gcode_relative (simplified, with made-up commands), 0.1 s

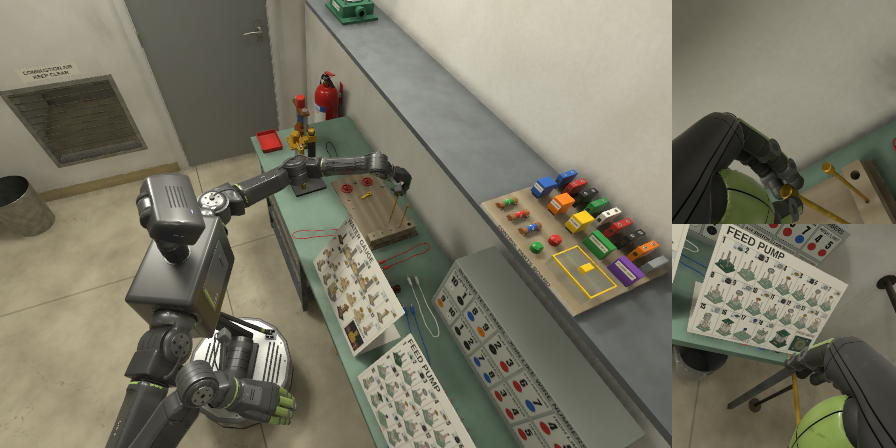R 305 -315 1205, -1 0 -100, 100 0 -1, 96, tips 15 -12 123, 21 106 124, 4 106 125, -13 107 122, -28 104 102. L 666 459 1112, 6 6 -100, -85 -53 -8, 3, tips 14 -37 124, 24 -54 125, 5 -55 125, -10 -42 56, -22 -42 51. Base. Camera 441 -472 2114, -1 60 -80, 100 6 4

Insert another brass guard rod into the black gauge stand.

T2 G91 G1 X-15.4 Y10.9 Z12.1 A0.0 B0.0 C0.8 S0.0
